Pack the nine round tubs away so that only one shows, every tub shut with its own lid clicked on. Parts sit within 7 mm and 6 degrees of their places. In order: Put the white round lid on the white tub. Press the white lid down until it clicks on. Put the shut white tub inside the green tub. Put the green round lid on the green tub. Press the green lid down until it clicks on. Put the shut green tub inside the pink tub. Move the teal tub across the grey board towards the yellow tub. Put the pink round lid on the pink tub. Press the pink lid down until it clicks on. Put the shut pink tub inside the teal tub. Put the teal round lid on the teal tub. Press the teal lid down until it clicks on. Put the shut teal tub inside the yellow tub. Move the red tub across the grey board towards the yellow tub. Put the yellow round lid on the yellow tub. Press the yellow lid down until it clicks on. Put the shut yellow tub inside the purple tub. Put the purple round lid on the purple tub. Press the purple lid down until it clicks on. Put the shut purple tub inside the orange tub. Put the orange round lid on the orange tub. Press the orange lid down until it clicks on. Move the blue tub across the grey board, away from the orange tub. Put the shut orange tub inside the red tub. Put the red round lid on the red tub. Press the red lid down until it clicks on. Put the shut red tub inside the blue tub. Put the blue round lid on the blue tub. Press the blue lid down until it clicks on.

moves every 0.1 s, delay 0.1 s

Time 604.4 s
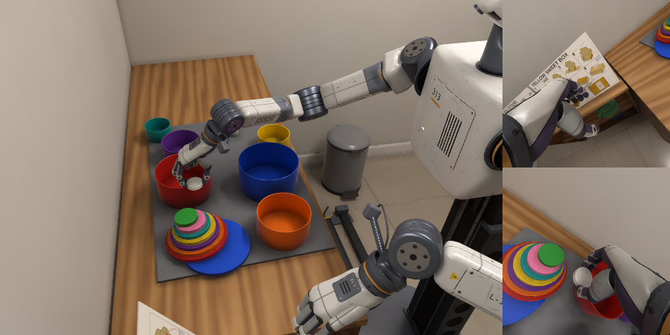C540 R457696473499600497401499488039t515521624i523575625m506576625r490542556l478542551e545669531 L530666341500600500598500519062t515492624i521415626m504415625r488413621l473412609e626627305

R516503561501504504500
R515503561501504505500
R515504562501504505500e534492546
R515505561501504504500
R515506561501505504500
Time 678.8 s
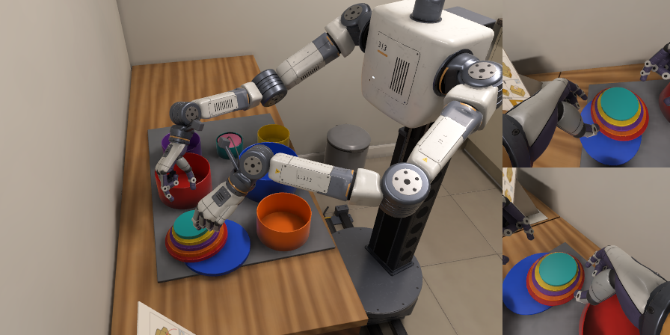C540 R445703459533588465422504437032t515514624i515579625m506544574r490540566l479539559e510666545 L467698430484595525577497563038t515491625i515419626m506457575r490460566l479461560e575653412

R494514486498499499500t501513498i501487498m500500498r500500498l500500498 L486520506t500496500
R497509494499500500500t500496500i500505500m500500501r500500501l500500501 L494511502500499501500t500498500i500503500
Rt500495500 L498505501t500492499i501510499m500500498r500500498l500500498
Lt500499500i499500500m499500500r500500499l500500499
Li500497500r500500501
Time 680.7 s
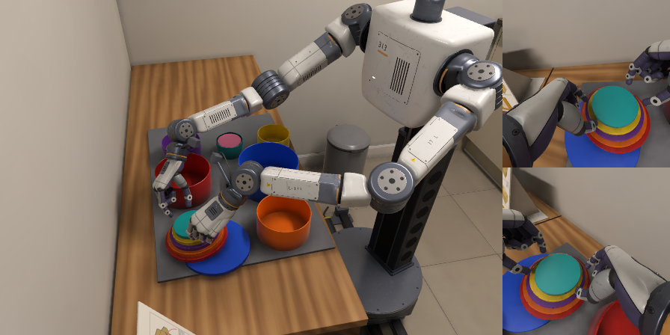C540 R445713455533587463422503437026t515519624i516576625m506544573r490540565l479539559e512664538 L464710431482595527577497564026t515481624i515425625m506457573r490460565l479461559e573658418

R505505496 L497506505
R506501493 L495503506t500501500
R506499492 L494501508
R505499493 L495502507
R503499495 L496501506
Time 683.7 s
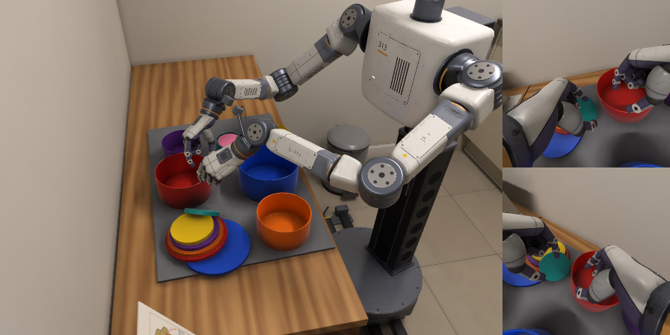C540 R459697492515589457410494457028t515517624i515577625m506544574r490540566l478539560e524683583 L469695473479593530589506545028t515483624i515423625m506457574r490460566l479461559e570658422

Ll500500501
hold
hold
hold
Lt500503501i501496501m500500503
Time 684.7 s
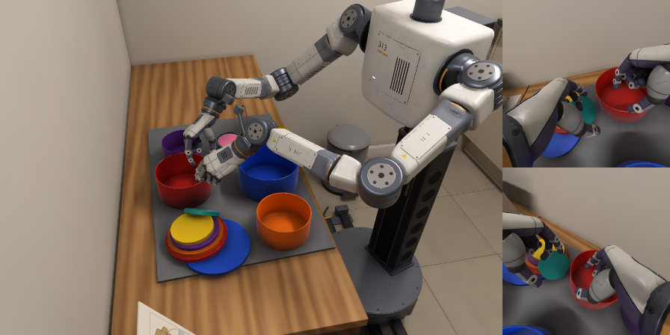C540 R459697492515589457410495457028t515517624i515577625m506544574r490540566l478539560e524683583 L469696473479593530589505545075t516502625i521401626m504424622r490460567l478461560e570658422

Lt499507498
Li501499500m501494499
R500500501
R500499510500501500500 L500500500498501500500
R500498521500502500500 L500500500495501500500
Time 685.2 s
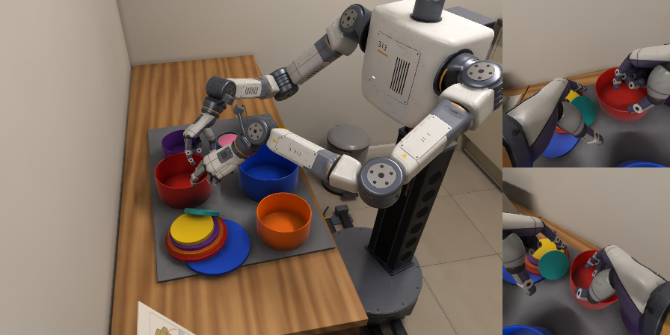C540 R459697492515589457410495457028t515517624i515577625m506544574r490540566l478539560e524683584 L468696473479593530589505545096t515512623i524395625m507394626r490460567l478461560e570658422

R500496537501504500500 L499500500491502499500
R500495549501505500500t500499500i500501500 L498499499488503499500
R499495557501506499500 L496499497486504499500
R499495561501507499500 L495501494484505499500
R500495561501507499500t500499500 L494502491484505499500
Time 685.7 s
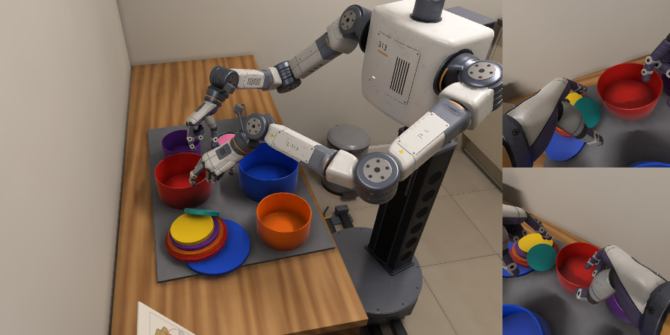C540 R458695513512589457407495464029t515516624i515577625m506544574r490540566l478539560e530681601 L468696471482597514591511539096t515512623i524396625m507394626r490460567l478461560e567655425

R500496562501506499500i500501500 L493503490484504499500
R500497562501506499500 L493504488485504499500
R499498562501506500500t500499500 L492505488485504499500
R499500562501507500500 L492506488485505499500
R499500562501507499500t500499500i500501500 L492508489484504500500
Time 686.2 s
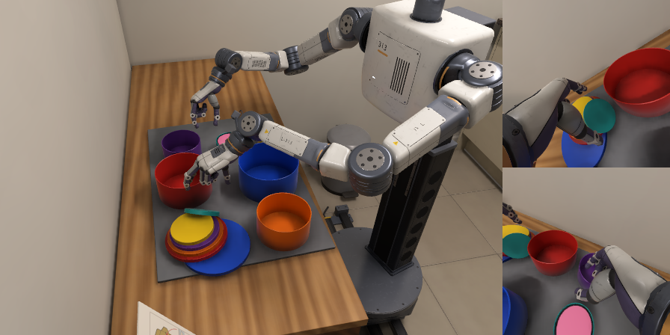C540 R458693542508590457404496474031t515515624i515578625m506544574r490540566l478539560e541674621 L464698465484598491594518529096t515512623i524396625m507394626r490460567l478461560e563651428

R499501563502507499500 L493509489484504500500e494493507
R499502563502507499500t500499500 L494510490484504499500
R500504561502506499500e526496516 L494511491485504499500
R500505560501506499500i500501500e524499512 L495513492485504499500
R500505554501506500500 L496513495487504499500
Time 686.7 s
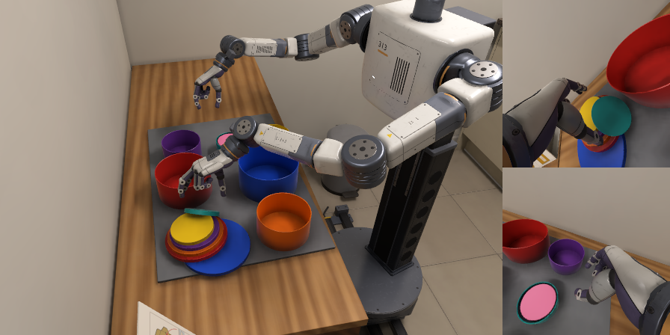C540 R457694571505591458401498484032t515514624i515579625m506544574r490540566l478539560e553669631 L461702459484593467596523517096t515512623i524396625m507394626r490460567l478461560e560650432

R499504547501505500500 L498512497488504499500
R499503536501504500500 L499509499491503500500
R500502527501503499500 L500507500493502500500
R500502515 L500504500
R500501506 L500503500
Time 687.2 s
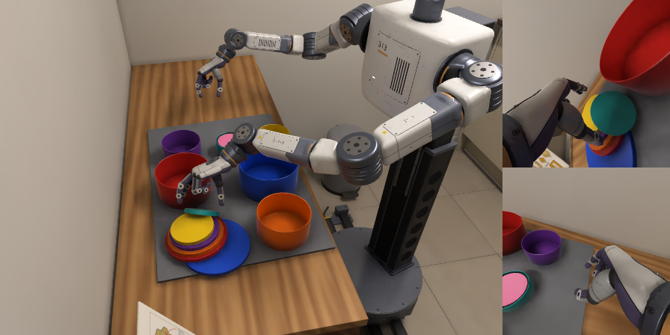C540 R456696590502591459400499492032t515514624i515580625m506544574r490540566l478539560e558669633 L460706457483587453597524508096t515512623i524396625m507394626r490460567l478461560e559651435

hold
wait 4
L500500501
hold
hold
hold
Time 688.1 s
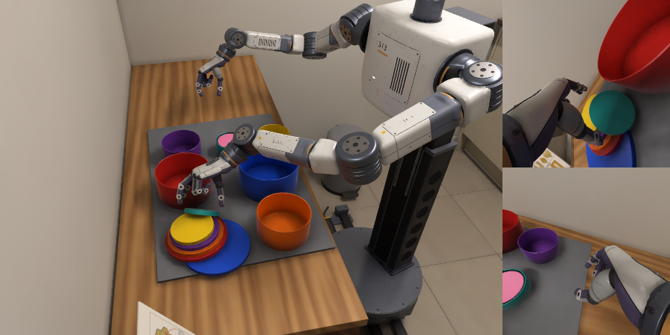C540 R456696591502591459400499492032t515514624i515580625m506544574r490540566l478539560e558669633 L460707458483587453597524508096t515512623i524396625m507394626r490460567l478461560e559651435

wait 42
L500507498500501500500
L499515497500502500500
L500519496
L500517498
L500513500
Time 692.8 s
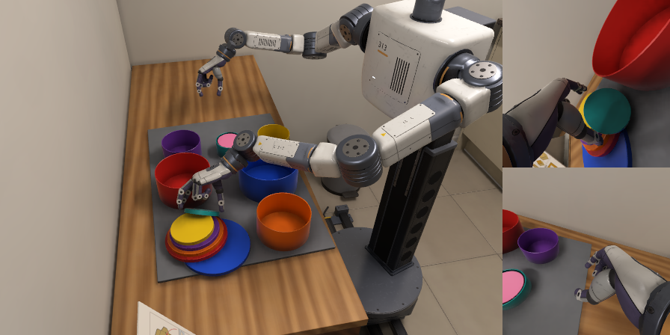C540 R456696591502591459400499492032t515514624i515580625m506544574r490540566l478539560e558669633 L460713457482587453597524506096t515512623i524396625m507394626r490460567l478461560e560654436

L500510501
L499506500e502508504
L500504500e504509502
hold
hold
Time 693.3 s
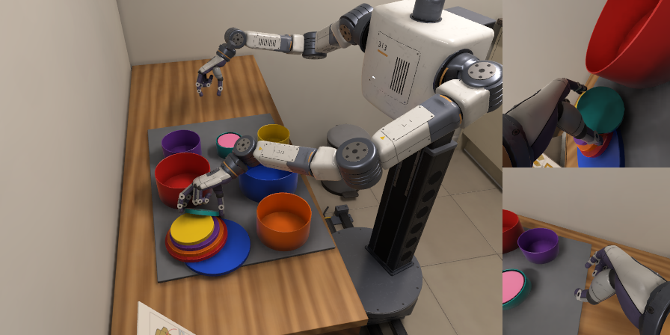C540 R456696591502591459400499492032t515514624i515580625m506544574r490540566l478539560e558669633 L460716457482587453597524506096t515512623i524396625m507394626r490460567l478461560e561657438

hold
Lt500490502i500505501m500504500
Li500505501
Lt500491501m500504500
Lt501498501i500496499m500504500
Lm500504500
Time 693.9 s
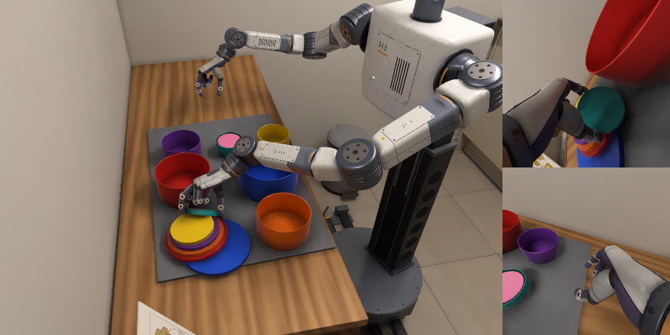C540 R456696591502591459400499492032t515514624i515580625m506544574r490540566l478539560e558669633 L460716457482587453597524506093t514507623i524400626m507398626r490460567l478461560e561657437

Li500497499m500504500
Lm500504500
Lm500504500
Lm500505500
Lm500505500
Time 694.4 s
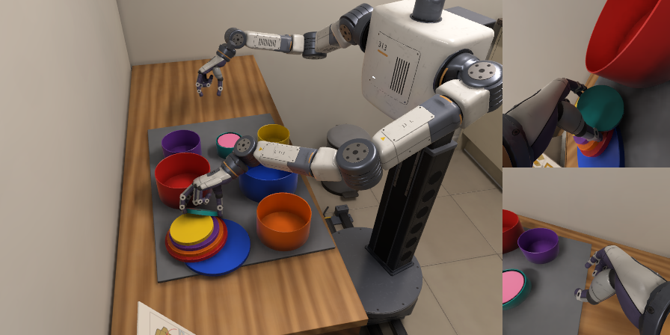C540 R456696591502591459400499492032t515514624i515580625m506544574r490540566l478539560e558669633 L460716457482587453597524506091t515507624i524396625m507405626r490460567l478461560e561657437

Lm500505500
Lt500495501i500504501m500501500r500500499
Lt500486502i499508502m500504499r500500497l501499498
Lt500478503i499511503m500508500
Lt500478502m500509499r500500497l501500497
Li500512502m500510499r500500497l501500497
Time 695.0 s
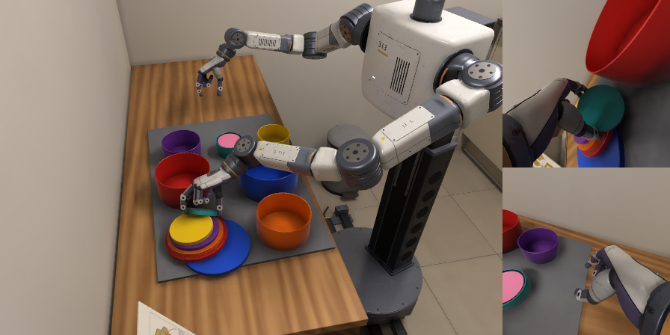C540 R456696591502591459400499492032t515514624i515580625m506544574r490540566l478539560e558669633 L460716457482587453597524506085t515503625i524398625m506408625r490460564l479460558e561657437

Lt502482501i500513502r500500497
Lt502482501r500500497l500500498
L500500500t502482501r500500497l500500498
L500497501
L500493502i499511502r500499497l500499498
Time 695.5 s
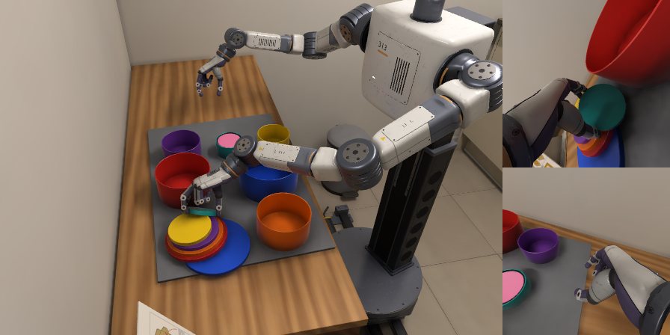C540 R456696591502591459400499492032t515514624i515580625m506544574r490540566l478539560e558669633 L460716457482587453597524506081t515501625i524400626m506410625r491460560l479460554e561657437

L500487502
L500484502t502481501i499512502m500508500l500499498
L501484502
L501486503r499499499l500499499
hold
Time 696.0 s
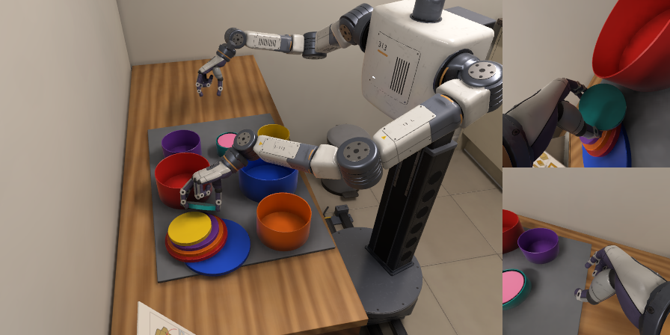C540 R456696591502591459400499492032t515514624i515580625m506544574r490540566l478539560e558669633 L460710458482587453597524506080t516501625i524400626m506411625r491459557l479459552e561655436

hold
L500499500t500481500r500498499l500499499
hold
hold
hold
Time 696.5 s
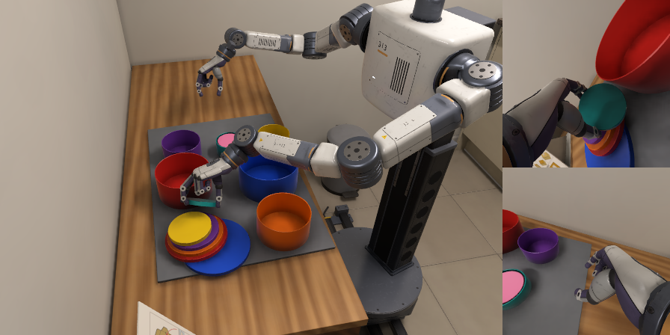C540 R456696591502591459400499492032t515514624i515580625m506544574r490540566l478539560e558669633 L461708458482587453597524506080t516501625i524400626m506411625r490457556l478458551e561654436

R499500497 L499499498504500499500t500483501i499511502m500507500
R499499492500499500500 L499497497509499497500t500485501i499510501m500506499
R498499484500498500500 L499496495513499496500t500487501i499509501m500505500
R497498477500497500500 L499495493515498495500t501488501i500508501m500504500
R495499469500495500500 L498496489516498495500i500507501
